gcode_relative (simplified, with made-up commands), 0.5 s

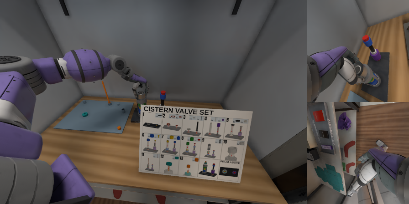R 140 -107 676, 11 99 -12, 17 -14 -97, 96, tips 15 -12 123, 21 106 124, 4 106 125, -13 107 122. L 532 403 1008, 1 1 -100, -94 33 0, 42, tips 15 -17 124, 24 -74 126, 6 -74 125, -10 -43 56. Base. Head 35 37. Camera 152 50 1342, 65 45 -61, 57 -82 0

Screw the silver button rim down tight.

T2 G91 G1 X-0.7 Y-1.3 Z-0.3 A0.2 B-0.2 C-43.6 S26.6
